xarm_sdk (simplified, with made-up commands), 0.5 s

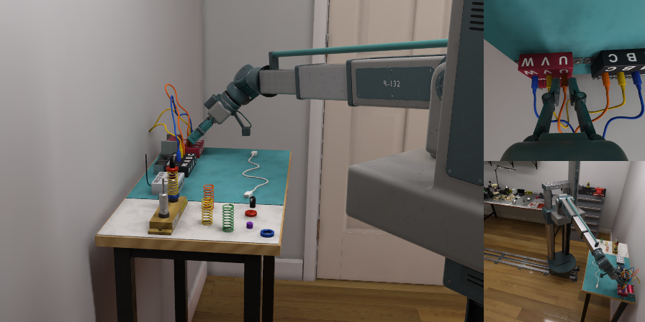R 949 1 59, 47 51 -72, -73 68 1, 16. Base. Camera -562 971 550, 76 -57 -30, -60 -80 1
arm.set_servo_cartesian([948.7, 1.1, 58.8, 179.4, 43.9, -133.4])
arm.set_gripper_position(139)
base.move(0.0, 0.0, 0.0)

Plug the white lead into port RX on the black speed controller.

arm.set_servo_cartesian([905.6, -13.6, 93.2, 179.2, 33.5, -145.3])
base.move(-0.1, -0.1, 0.0)
